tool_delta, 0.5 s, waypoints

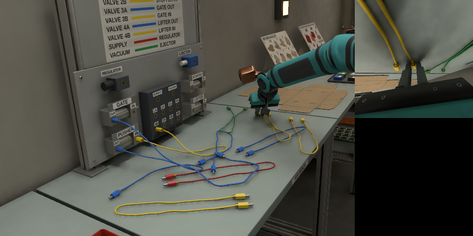R 320 456 1382, -4 78 63, -100 0 -6, 14. Camera 472, -2 31 95, 100 7 0

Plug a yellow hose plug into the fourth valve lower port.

R457520429491499489486
